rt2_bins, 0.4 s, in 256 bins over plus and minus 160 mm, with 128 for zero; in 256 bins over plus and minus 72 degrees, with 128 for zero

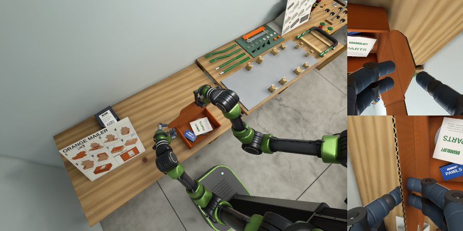R 634 3 1132, 31 0 -95, -95 -1 -31, 0, tips 0 -6 144, 12 9 146, -12 9 146. L 610 206 1048, 40 -62 -67, 92 26 31, 26, tips 0 22 145, 12 -21 146, -12 -21 147. Base. Camera 377 388 1885, 31 -27 -91, -58 -82 5

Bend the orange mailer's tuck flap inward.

0 117 128 123 128 101 127 255 128 128 128 128 128 128 128 128 128 128 128 128 128 128 128 202 128 128 128 128 128 128 128 128 128 128 128 128
